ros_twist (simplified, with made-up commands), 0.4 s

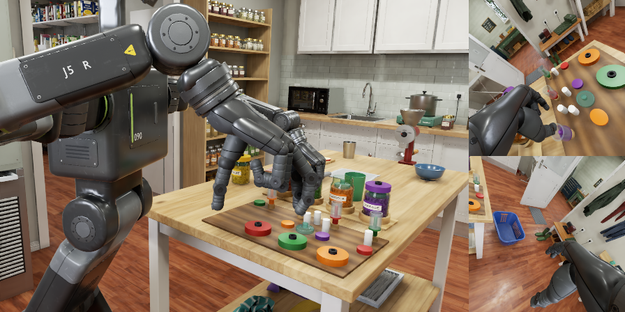R 415 -363 316, 0 0 -100, 97 26 0, 91, tips 15 -6 124, 24 100 125, 6 100 125, -10 41 66, -21 39 60. L 447 390 129, 0 0 -100, -93 36 0, 17, tips 15 -24 125, 15 -69 125, 6 -43 74, -10 -40 66, -21 -39 59. Base. Camera 497 -830 480, -24 95 -21, 97 25 3

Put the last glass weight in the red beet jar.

right_twist: {linear: {x: 0.001, y: -0.002, z: -0.001}, angular: {x: 0.00, y: 0.00, z: 0.00}}
right_gripper: {position: 0.091}
right_thumb: {thumb_x: 0.000, thumb_y: 0.000, thumb_z: 0.000}
right_index: {index_x: 0.000, index_y: 0.000, index_z: 0.000}
right_middle: {middle_x: 0.000, middle_y: 0.000, middle_z: 0.000}
right_ring: {ring_x: 0.000, ring_y: 0.000, ring_z: 0.000}
right_little: {little_x: 0.000, little_y: 0.000, little_z: 0.000}
left_twist: {linear: {x: 0.001, y: -0.196, z: -0.079}, angular: {x: -0.01, y: 0.00, z: -0.52}}
left_gripper: {position: 0.017}
left_thumb: {thumb_x: 0.000, thumb_y: 0.000, thumb_z: 0.000}
left_index: {index_x: 0.000, index_y: 0.000, index_z: 0.000}
left_middle: {middle_x: 0.000, middle_y: 0.000, middle_z: 0.000}
left_ring: {ring_x: 0.000, ring_y: 0.000, ring_z: 0.000}
left_little: {little_x: 0.000, little_y: 0.000, little_z: 0.000}
cmd_vel: {linear: {x: 0.000, y: 0.000}, angular: {z: 0.000}}
